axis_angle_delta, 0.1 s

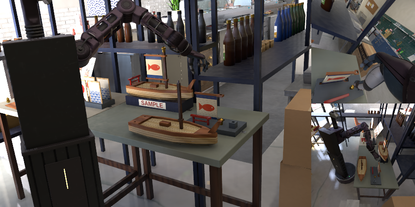R 7 -705 283, 2 -12 -99, -16 -98 11, 39, tips 13 14 104, 20 65 105, 5 65 105, -8 34 55, -18 33 50. Base. Camera -1334 80 629, 88 -36 -30, -40 -91 -8

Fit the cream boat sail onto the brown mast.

position: 0.5 -1.2 -0.1; rotation: 0.13 0.46 0.88 10.3; gripper: 3.9; thumb: 0.0 -0.1 0.1; little: 0.0 0.0 0.0
base: 0.0 0.0 0.0
